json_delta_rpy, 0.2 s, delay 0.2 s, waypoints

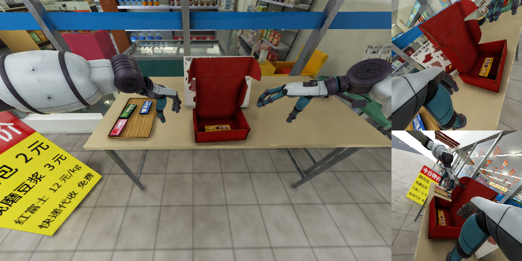R 670 -345 980, 13 28 -95, 40 87 31, 119, tips 21 -14 152, 30 129 154, 5 130 155. L 693 122 945, -1 1 -100, -83 56 1, 66, tips 21 -15 154, 30 -101 155, 6 -101 154. Base. Head 0 48. Camera 228 0 1344, 67 0 -74, 0 -100 0

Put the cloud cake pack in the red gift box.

{"right": {"position": {"x": 0.5, "y": 0.6, "z": -0.8}, "rotation": {"roll": 0.0, "pitch": 0.1, "yaw": 0.0}, "thumb": {"thumb_x": 0.1, "thumb_y": 0.6, "thumb_z": 0.1}, "index": {"index_x": 0.2, "index_y": 0.2, "index_z": 0.5}, "middle": {"middle_x": 0.1, "middle_y": -0.6, "middle_z": -0.3}}, "left": {"position": {"x": 40.6, "y": 34.9, "z": 0.8}, "rotation": {"roll": -0.5, "pitch": 0.0, "yaw": -10.3}, "thumb": {"thumb_x": 0.6, "thumb_y": 0.4, "thumb_z": 0.0}, "index": {"index_x": 0.0, "index_y": 0.2, "index_z": 0.0}, "middle": {"middle_x": 0.0, "middle_y": -0.2, "middle_z": 0.0}}, "base": {"forward": 0.0, "left": 0.1, "turn_left": 0.0}}
